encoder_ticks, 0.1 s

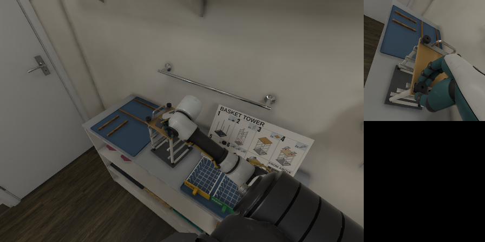R joints 4 37 121 26 -85 25, 446 -364 254, 1 1 -100, 99 -15 1, 18, tips 16 29 124, 23 63 125, 6 62 125, -9 40 58, -21 40 53. Torso joints 459. Base. Head -43 43. Camera 50 -63 786, 54 -50 -68, -68 -73 0
2098,2467,3424,2342,1084,2338,18,16,29,124,23,63,125,6,62,125,-9,40,58,-21,40,53,459,0,0,2048,1558,2537

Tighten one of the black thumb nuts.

2152,2320,3402,2111,967,2421,4,17,36,122,23,61,124,6,60,124,-9,41,57,-21,41,52,459,0,0,2048,1560,2535
